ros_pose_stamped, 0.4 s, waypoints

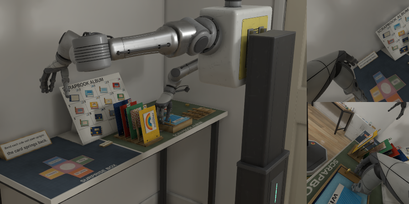R 536 -227 51, 1 1 -100, -1 100 1, 32, tips 14 25 135, 26 73 135, 7 74 136, -11 44 69. L 574 420 338, 0 0 -100, -100 0 0, 104, tips 9 10 133, 25 -112 135, 6 -113 135, -11 -113 131. Base. Camera -681 1415 766, 59 -75 -29, -79 -62 0
right_pose: {position: {x: 0.5355, y: -0.2265, z: 0.0506}, orientation: {x: -0.004, y: 1.000, z: 0.003, w: 0.006}}
right_gripper: {position: 0.0316}
right_thumb: {thumb_x: 0.0144, thumb_y: 0.0253, thumb_z: 0.1346}
right_index: {index_x: 0.0255, index_y: 0.0726, index_z: 0.1352}
right_middle: {middle_x: 0.0067, middle_y: 0.0736, middle_z: 0.1357}
right_ring: {ring_x: -0.0110, ring_y: 0.0439, ring_z: 0.0694}
left_pose: {position: {x: 0.5743, y: 0.4195, z: 0.3383}, orientation: {x: -0.706, y: 0.708, z: 0.000, w: 0.002}}
left_gripper: {position: 0.1037}
left_thumb: {thumb_x: 0.0088, thumb_y: 0.0099, thumb_z: 0.1331}
left_index: {index_x: 0.0249, index_y: -0.1125, index_z: 0.1348}
left_middle: {middle_x: 0.0065, middle_y: -0.1126, middle_z: 0.1353}
left_ring: {ring_x: -0.0114, ring_y: -0.1131, ring_z: 0.1313}
base: {forward: 0.0000, left: 0.0000, turn_left: 0.000}

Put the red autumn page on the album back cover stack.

right_pose: {position: {x: 0.5361, y: -0.2230, z: 0.1052}, orientation: {x: -0.001, y: 1.000, z: 0.006, w: 0.002}}
right_gripper: {position: 0.0250}
right_thumb: {thumb_x: 0.0153, thumb_y: 0.0308, thumb_z: 0.1342}
right_index: {index_x: 0.0255, index_y: 0.0701, index_z: 0.1352}
right_middle: {middle_x: 0.0067, middle_y: 0.0691, middle_z: 0.1352}
right_ring: {ring_x: -0.0110, ring_y: 0.0434, ring_z: 0.0709}
left_pose: {position: {x: 0.5741, y: 0.4189, z: 0.3388}, orientation: {x: -0.707, y: 0.707, z: 0.000, w: -0.001}}
base: {forward: -0.0002, left: 0.0007, turn_left: 0.000}
